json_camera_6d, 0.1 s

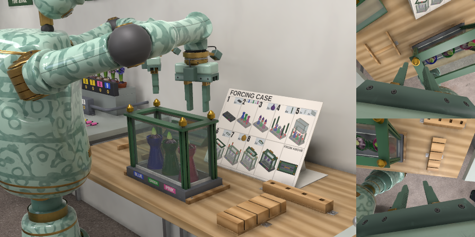R 54 -33 1261, 5 97 24, 85 9 -51, 39. L -80 -107 1663, 5 97 25, 2 25 -97, 39. Base. Camera 600, -5 -97 -24
{"right": {"position": [0.054, -0.033, 1.261], "rotation": [0.519, -0.229, 0.824, 0.854, 0.087, -0.514], "gripper": 0.039}, "left": {"position": [-0.080, -0.107, 1.663], "rotation": [0.999, -0.054, 0.007, 0.021, 0.252, -0.968], "gripper": 0.039}, "base": [0.000, 0.000, 0.000]}

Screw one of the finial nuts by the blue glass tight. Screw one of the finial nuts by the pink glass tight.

{"right": {"position": [0.068, -0.047, 1.313], "rotation": [0.144, -0.251, 0.957, 0.989, -0.008, -0.151], "gripper": 0.039}, "left": {"position": [-0.080, -0.094, 1.667], "rotation": [0.990, -0.079, 0.117, 0.133, 0.236, -0.963], "gripper": 0.039}, "base": [0.000, 0.000, 0.000]}
